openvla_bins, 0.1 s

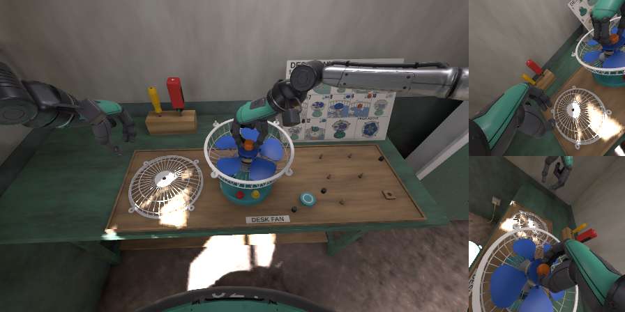R 39 -36 548, 1 64 77, -96 -19 18, 23, tips 15 27 125, 24 65 126, 6 65 126, -10 40 66, -21 39 60. L -254 -29 467, 0 64 77, -22 75 -63, 23, tips 15 -28 124, 24 -66 125, 7 -65 126, -10 -40 66, -21 -39 60. Base. Head 0 49. Camera 1429, 0 -64 -76

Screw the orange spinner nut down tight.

128 128 128 128 124 124 54 128 128 128 128 127 128 128 130 127 128 128 128 128 128 128 128 128 128 128 128 128 60 128 128 128 128 128 128 128 128 128 128 128 128 128 128 128 128 128 128 128 128
